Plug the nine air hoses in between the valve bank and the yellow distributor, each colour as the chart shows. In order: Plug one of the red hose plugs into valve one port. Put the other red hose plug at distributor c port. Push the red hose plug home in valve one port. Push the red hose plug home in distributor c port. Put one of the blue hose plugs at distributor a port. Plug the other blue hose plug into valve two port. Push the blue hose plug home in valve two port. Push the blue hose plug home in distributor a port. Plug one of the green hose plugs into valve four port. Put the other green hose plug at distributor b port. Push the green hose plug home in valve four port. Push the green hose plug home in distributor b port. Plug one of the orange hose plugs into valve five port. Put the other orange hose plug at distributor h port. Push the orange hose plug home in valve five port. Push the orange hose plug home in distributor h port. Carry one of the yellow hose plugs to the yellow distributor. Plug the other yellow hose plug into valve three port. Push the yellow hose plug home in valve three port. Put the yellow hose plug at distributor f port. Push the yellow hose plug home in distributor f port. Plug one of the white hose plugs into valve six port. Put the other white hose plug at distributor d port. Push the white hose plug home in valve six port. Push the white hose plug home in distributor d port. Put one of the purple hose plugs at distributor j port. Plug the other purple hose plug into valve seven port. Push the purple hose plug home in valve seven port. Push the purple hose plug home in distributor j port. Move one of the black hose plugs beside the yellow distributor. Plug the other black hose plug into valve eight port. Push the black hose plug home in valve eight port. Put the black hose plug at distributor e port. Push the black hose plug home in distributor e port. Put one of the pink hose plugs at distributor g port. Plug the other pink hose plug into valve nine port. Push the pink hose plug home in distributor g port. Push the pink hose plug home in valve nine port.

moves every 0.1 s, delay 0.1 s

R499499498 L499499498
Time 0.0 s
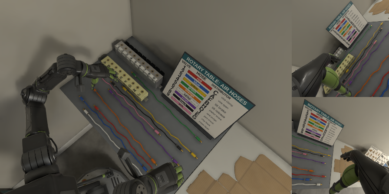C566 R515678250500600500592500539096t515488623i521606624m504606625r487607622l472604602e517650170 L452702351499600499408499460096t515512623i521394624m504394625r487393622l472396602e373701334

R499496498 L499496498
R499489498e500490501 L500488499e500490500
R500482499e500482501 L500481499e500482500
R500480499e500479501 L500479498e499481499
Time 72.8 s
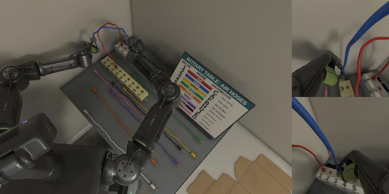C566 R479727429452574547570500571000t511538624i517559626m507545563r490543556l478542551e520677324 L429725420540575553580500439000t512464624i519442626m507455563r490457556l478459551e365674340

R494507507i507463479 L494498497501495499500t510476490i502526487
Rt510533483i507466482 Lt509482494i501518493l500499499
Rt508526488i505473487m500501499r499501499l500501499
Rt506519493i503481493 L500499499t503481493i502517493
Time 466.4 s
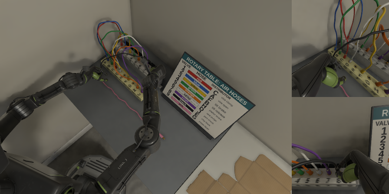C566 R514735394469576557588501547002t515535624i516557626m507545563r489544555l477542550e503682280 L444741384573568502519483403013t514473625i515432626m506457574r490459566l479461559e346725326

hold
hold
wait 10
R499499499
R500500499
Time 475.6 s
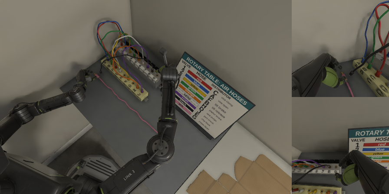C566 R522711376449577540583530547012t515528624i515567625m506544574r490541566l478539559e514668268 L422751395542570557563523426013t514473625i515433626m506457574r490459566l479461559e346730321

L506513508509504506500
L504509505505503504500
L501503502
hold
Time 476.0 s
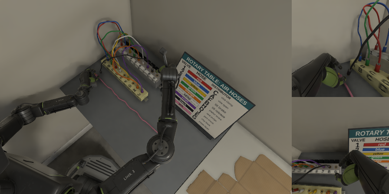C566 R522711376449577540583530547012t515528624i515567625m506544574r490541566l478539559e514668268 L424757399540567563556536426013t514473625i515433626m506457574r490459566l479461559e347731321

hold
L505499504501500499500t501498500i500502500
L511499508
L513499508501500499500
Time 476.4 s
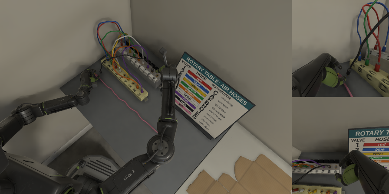C566 R522711376450577540583530547012t515528624i515567625m506544574r490541566l478539559e514668268 L426757400541566563556536426012t515472625i515433626m506457574r490459566l479461559e351731321

L510499506
L506499504
R498498499 L502499502
hold
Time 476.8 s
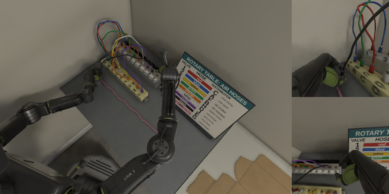C566 R522711376449577540583530547012t515528624i515567625m506544574r490541566l478539559e514668268 L430757403541565564557537426011t515471625i516434626m506457574r490459566l479461559e355730321

hold
Lt500495500i500506500
hold
Lt499495500i500506500
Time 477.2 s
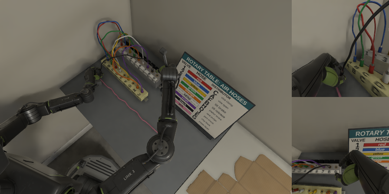C566 R522711376449577540583530547012t515528624i515567625m506544574r490541566l478539559e514668268 L430757403541565564557537426005t515468625i516438626m506457574r490459566l479461559e355730321

Lt500495500i501506500
Lt500499499i500503499
Lt502485495i503516494m500500498r500500499l500500499
L499499500t504471487i506529485m500500497r500500497l501500497
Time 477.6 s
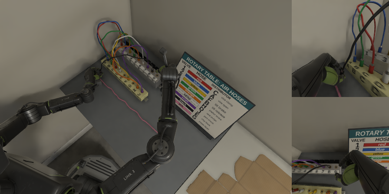C566 R522711376449577540583530547012t515528624i515567625m506544574r490541566l478539559e514668268 L430757403541565564557537426002t515466624i516442626m506456574r490459565l479461559e355730321

Lt505462480i507536478m500500497
Li507535479m500500497r500500497l501499497
L499498499m500500497r500500497l501499497
Li507535479m500500497
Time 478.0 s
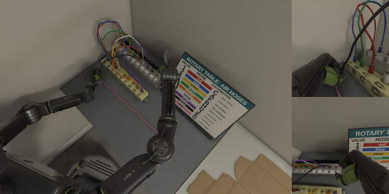C566 R522711376449577540583530547012t515528624i515567625m506544574r490541566l478539559e514668268 L430757403541565564557537426000t515464624i516443625m506456570r490459562l479460555e355730321

Lm500500497r500500497l500500498
hold
L499498499t506464481m500500497r500499497l500500498
L500496498
L500492497m500500497l500499498
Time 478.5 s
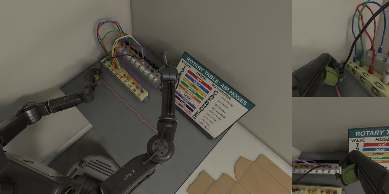C566 R522711376449577540583530547012t515528624i515567625m506544574r490541566l478539559e514668268 L430756403541565564557537426000t515464624i516443625m506456566r491459558l479460552e355730321

L500491497m500500497r499499498
L500494498
hold
L499498499m500499499r500499499l500499500
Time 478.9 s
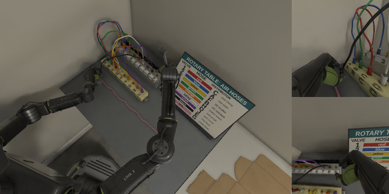C566 R522711376449577540583530547012t515528624i515567625m506544574r490541566l478539559e514668268 L431754402541565564557536426000t515464624i516443625m506456563r490458556l479459551e355730322

hold
L499497499
L500489497498500499500e499494505
L501478495495501498500
L502469493492501497500
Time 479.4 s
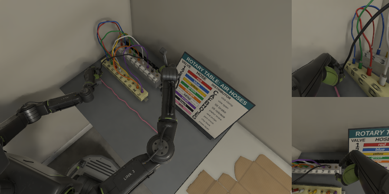C566 R522711376449577540583530547012t515528624i515567625m506544574r490541566l478539559e514668268 L431751401542566562557534425000t515464624i516443625m506455562r490457556l478458551e354728323

L503462492490501496500
L505460491489501495500
L507462490489501495500e509485511
L513467487490501495500e514486509
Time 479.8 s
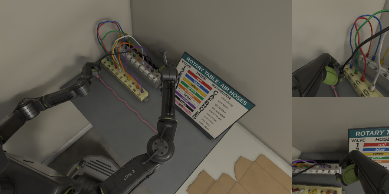C566 R522711376449577540583530547012t515528624i515567625m506544574r490541566l478539559e514668268 L434736397548572550557518420000t515464624i516443625m506455562r490457556l478458551e355723327

L518473483491500495500e520489505
L524483479493500496500
L527492478495500497500
L523497482496500498500
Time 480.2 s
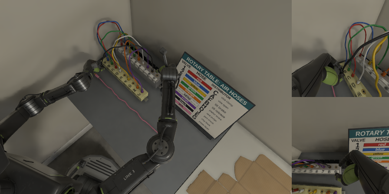C566 R522711376449577540583530547012t515528624i515567625m506544574r490541566l478539559e514668268 L443726389553574541557504418000t515464624i516443625m506455562r490457556l478458551e365720328

L517498487498500498500
L508498493t507464481i507535480
hold
hold
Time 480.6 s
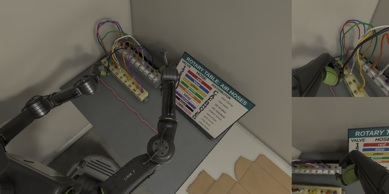C566 R522711376449577540583530547012t515528624i515567625m506544574r490541566l478539559e514668268 L450726385554574539558501418000t515464624i516443625m506455562r490457556l478458551e369720326

L498499499
hold
hold
hold
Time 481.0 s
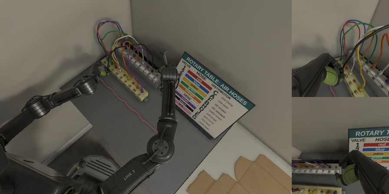C566 R522711376449577540583530547012t515528624i515567625m506544574r490541566l478539559e514668268 L450726385554574539558501418000t515464624i516443625m506455562r490457556l478458551e369720326

hold
hold
hold
L506507501
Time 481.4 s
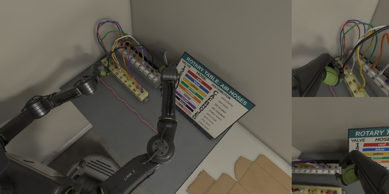C566 R522711376449577540583530547012t515528624i515567625m506544574r490541566l478539559e514668268 L450726385554574539557501418000t515464624i516443625m506455562r490457556l478458551e369720326

L514517502499500500500
L520525504e516500494
L521529507e518499494
L516525508e515498494
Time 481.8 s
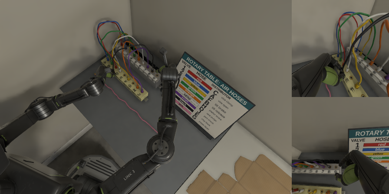C566 R522711376449577540583530547012t515528624i515567625m506544574r490541566l478539559e514668268 L458737387554575538558500418000t516464624i516443625m506455562r490457556l478458551e376720324

L509518508500500499500
L503508505
hold
L498498499
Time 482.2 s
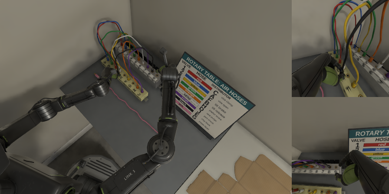C566 R522711376449577540583530547012t515528624i515567625m506544574r490541566l478539559e514668268 L461742389555574538557499418000t516464624i516443625m506455562r490457556l478458551e378720323

hold
hold
hold
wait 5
L505502504501500500500
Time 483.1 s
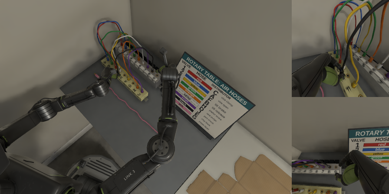C566 R522711376449577540583530547012t515528624i515567625m506544574r490541566l478539559e514668268 L461742389555574538558500418000t516464624i516443625m506455562r490457556l478458551e378720323

L512505509502500499500e514489501
L515506510503500499500e516484503
L512505510e515483502
L508502506501500499500e512487501
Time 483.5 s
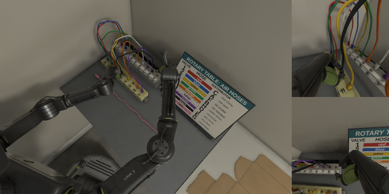C566 R522711376449577540583530547012t515528624i515567625m506544574r490541566l478539559e514668268 L468745394555573540558502418000t516464624i516443625m506455562r490457556l478458551e384714323

L503500503501500499500e507492501
L500500501
hold
hold
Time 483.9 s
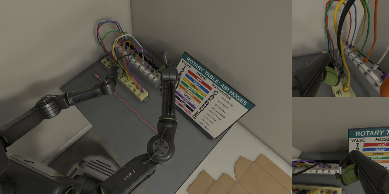C566 R522711376449577540583530547012t515528624i515567625m506544574r490541566l478539559e514668268 L469746395556572541558502418000t516464624i516443625m506455562r490457556l478458551e386713324

hold
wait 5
L499500499499500501500
L499502499e504493501
L498502499e502493503
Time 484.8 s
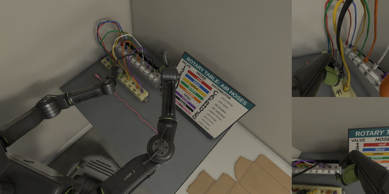C566 R522711376449577540583530547012t515528624i515567625m506544574r490541566l478539559e514668268 L469746395555573540558502418000t516464624i516443625m506455562r490457556l478458551e386712324

L496502501e501495503
L497502500499500500500
L497502500
hold
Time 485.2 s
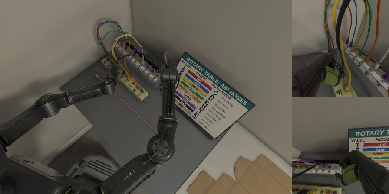C566 R522711376449577540583530547012t515528624i515567625m506544574r490541566l478539559e514668268 L468748395555573540558501418001t517464624i516443625m506455562r490457556l478458551e386711325

hold
hold
L499503498e503496500
L499506497e503496500
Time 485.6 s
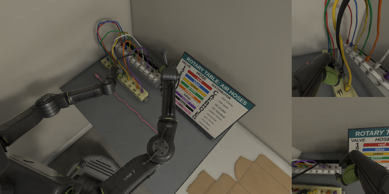C566 R522711376449577540583530547012t515528624i515567625m506544574r490541566l478539559e514668268 L468748395555573540558502418000t517464624i516442625m506455562r490457556l478458551e386710325

L499507497e503498499
L499509497e504499499
hold
hold
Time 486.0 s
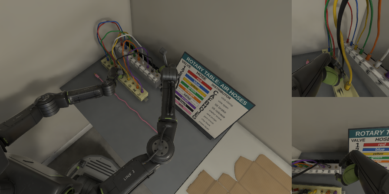C566 R522711376449577540583530547012t515528624i515567625m506544574r490541566l478539559e514668268 L468750395555573541558502418000t518464624i516442626m506455562r490457556l478458551e386709326

L499503499t503473488i505528486
L499501499t501490497i502510497e502496501
L499499499t500501500i500499500e501494502
L498496499t500503500i499497500e500494503
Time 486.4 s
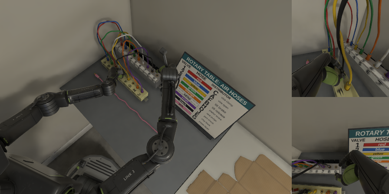C566 R522711376449577540583530547012t515528624i515567625m506544574r490541566l478539559e514668268 L468750395555573540558502418002t518465624i517441626m506455562r490457556l478458551e385708326

L495489497t500505500i499496500e497494506
L493483496t499505500i499495499m500501505r500502504l500500503
L495487497t498504500m500501504r500501504l500501503
Lt498502500i500498500m500501508r500502507l501502506
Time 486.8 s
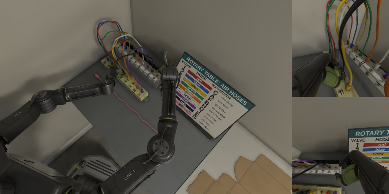C566 R522711376449577540583530547012t515528624i515567625m506544574r490541566l478539559e514668268 L467745394555573540558502418010t517471624i516436625m507456566r490459559l478459553e382706329

Lt498500500i499500500m500500505l500501503
Lr500500504l500500503
Lt499495500i500505500m500500504r500500504l501501503
L499500501l501501503
